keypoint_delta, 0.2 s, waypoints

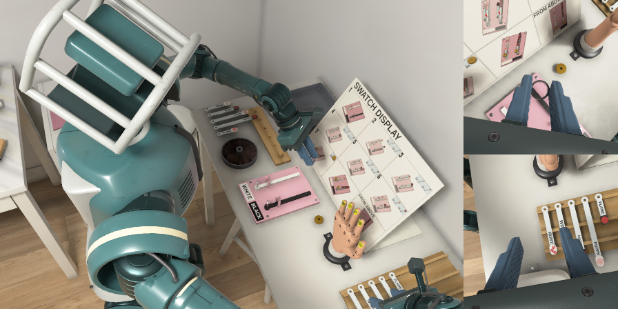R 338 958 368, -19 84 50, 93 0 36, 44. L 220 962 767, 51 81 -29, -51 1 -86, 21. Base. Camera 1930, 0 78 63, 100 0 0

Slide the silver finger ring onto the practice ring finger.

R500500500 L524475468495500500479500460 B500500500
